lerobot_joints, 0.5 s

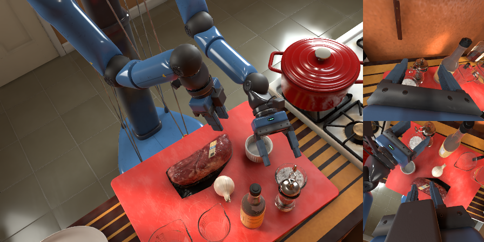R joints -21 34 95 4 -109 -9, 615 5 282, 29 18 -94, 52 -85 0, 32. L joints -5 23 71 32 -29 146, 771 97 192, 88 -33 -34, -36 -93 0, 78. Torso joints 817. Camera 1044 -306 1046, -53 24 -81, 57 81 -12
{"right_j1.pos": -21.1, "right_j2.pos": 34.1, "right_j3.pos": 94.9, "right_j4.pos": 3.7, "right_j5.pos": -109.4, "right_j6.pos": -8.5, "right_grip.pos": 35, "left_j1.pos": -5.1, "left_j2.pos": 23.4, "left_j3.pos": 70.8, "left_j4.pos": 31.9, "left_j5.pos": -28.8, "left_j6.pos": 146.0, "left_grip.pos": 83, "t1.pos": 817.0}

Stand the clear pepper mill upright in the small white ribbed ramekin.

{"right_j1.pos": -21.1, "right_j2.pos": 34.1, "right_j3.pos": 94.8, "right_j4.pos": 3.7, "right_j5.pos": -109.4, "right_j6.pos": -8.5, "right_grip.pos": 35, "left_j1.pos": -5.1, "left_j2.pos": 23.4, "left_j3.pos": 70.8, "left_j4.pos": 31.9, "left_j5.pos": -28.8, "left_j6.pos": 145.8, "left_grip.pos": 83, "t1.pos": 780.0}
